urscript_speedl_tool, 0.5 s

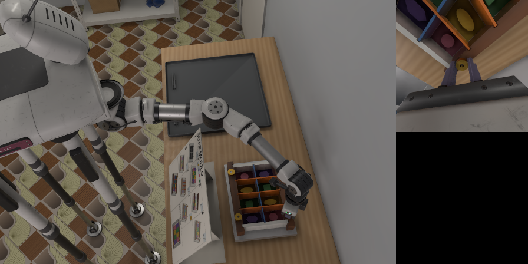R 248 1255 499, 0 100 -1, 44 1 90, 27. Base. Camera 1336, -6 82 57, 100 7 0

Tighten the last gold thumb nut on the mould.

speedl(in_tool([-0.002, -0.001, 0.000, 0.00, 0.00, -0.98]), a=5)
rq_move(159)
set_base([0.000, 0.000, 0.000])
